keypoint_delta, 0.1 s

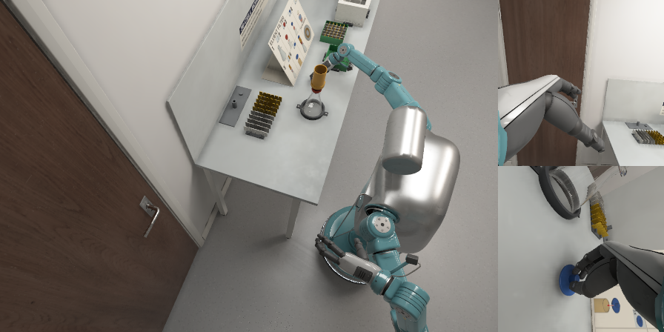R 304 1432 1262, -20 92 33, -86 0 -51, 13, tips 15 30 124, 24 57 126, 6 59 125. L 207 934 231, -22 56 80, 94 34 1, 96, tips 15 12 123, 21 -106 124, 4 -106 125. Base. Camera 2262, -4 89 45, 100 5 0

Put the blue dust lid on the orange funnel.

R500488500489500493511500507t501513497i499497498m500494498 L500500500 B500500500
